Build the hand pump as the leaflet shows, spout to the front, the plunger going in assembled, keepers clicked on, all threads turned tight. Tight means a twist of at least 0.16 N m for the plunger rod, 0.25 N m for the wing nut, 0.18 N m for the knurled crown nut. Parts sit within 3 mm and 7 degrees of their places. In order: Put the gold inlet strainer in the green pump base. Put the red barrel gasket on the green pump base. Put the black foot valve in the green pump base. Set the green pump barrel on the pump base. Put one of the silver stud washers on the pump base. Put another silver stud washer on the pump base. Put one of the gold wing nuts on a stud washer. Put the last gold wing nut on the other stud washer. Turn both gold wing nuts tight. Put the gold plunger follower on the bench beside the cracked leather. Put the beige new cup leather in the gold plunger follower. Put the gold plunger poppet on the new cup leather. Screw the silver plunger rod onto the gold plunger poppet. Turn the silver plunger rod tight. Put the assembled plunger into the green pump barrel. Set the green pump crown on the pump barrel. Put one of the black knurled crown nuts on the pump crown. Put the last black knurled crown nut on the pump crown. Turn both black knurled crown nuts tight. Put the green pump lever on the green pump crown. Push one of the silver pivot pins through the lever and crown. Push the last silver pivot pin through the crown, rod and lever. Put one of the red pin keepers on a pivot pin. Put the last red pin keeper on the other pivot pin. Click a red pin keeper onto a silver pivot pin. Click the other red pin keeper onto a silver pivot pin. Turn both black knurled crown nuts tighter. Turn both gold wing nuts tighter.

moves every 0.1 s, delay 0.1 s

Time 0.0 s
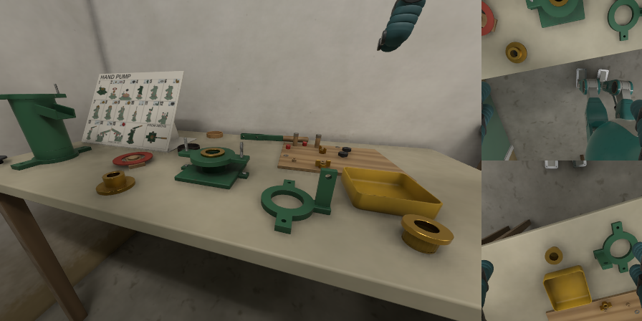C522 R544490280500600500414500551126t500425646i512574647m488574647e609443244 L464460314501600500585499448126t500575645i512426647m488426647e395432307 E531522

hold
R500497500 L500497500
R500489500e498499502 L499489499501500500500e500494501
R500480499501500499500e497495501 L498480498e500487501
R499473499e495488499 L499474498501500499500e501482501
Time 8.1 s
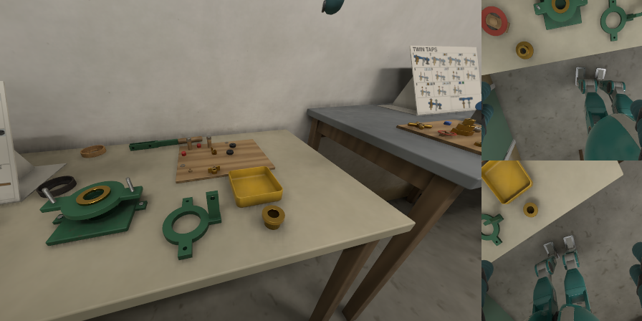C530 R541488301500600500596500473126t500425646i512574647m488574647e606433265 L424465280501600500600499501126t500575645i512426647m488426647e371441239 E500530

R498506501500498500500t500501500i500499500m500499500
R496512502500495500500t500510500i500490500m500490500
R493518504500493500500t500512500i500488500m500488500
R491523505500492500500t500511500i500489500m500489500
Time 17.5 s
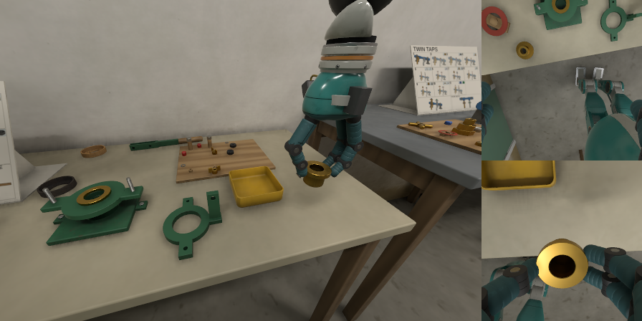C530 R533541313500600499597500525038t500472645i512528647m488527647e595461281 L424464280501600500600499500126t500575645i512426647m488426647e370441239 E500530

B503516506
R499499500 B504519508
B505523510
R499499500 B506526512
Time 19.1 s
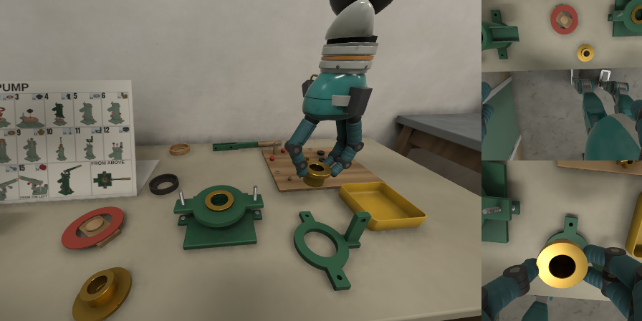C530 R533541313500600500597500525038t500472645i512528647m488527647e594461281 L424465280501600500600499500126t500575645i512426647m488426647e369441239 E500530

B506531513
B506528513
B505525511
B504522509
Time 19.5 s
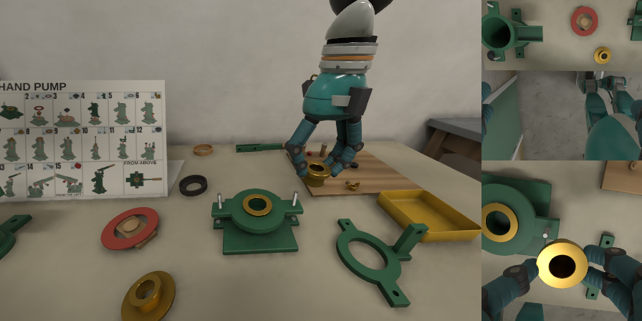C530 R533541313500600500597500525038t500472645i512528647m488527647e594461281 L424465280501600500600499500126t500575645i512426647m488426647e369441239 E500530

B504518508
B504514507
B503511505
B501507503
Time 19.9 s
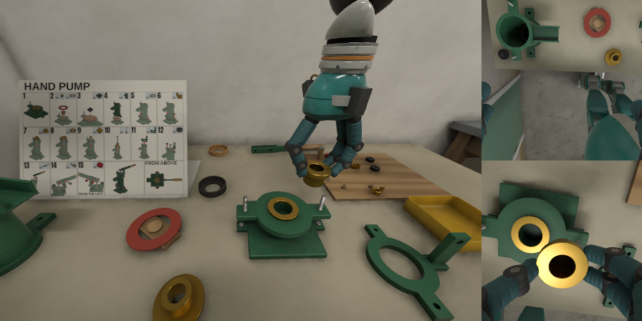C530 R533541313500600500597500525038t500472645i512528647m488527647e596461281 L424465280501600500600499500126t500575645i512426647m488426647e371441239 E500530

hold
hold
hold
hold
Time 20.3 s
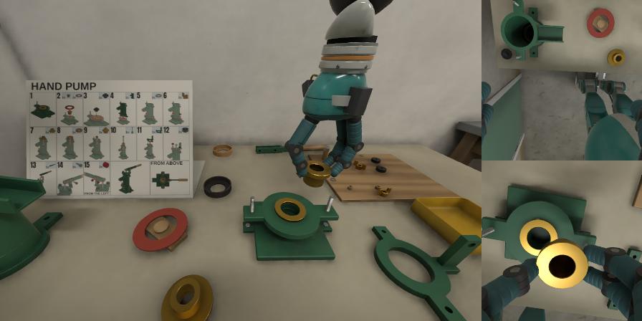C530 R533541313500600500597500525038t500472645i512528647m488527647e596461281 L424465280501600500600499500126t500575645i512426647m488426647e371441239 E500530

hold
hold
hold
hold
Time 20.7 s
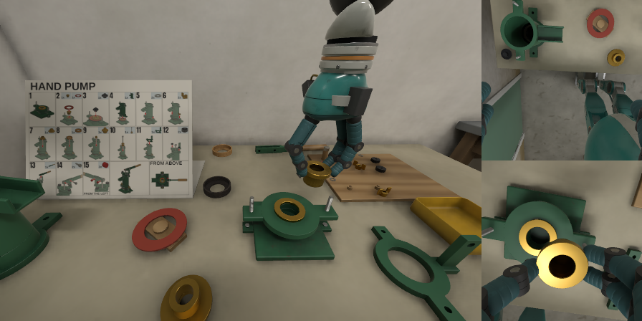C530 R533541313500600500597500525038t500472645i512528647m488527647e596461280 L424464280501600500600499500126t500575645i512426647m488426647e371441239 E500530

hold
hold
R493500499501494500500
R485503498502488500500
R480510498502483500500
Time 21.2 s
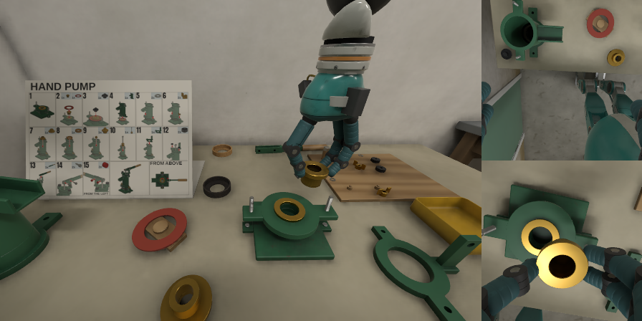C530 R531542312500600501595500531038t500472645i512528647m488527647e595461281 L424464280501600500600499500126t500575645i512426647m488426647e371441239 E500530

R479518498502482500500
R486521498502489500500
R496519500
R500511500
